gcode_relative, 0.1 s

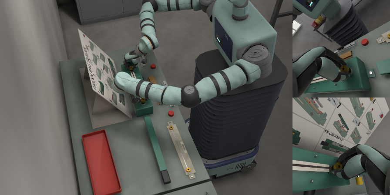R 520 -147 91, 0 0 -100, 82 -57 0, 17, tips 13 24 105, 18 55 105, 4 53 106. L 519 76 90, 0 1 -100, 90 44 0, 17, tips 12 -23 105, 18 -53 106, 4 -54 106. Base. Camera 743 1011 1245, -16 -62 -76, -96 28 -3

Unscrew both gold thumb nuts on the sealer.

T1 G91 G1 X-0.8 Y0.0 Z0.2 A0.1 B0.5 C10.4 S2.4
T1 M100 (index) 0.0 -1.2 0.1
T2 G91 G1 X0.0 Y0.0 Z0.0 A0.0 B0.0 C10.1 S15.5
T2 M100 (middle) 0.0 1.9 -0.4
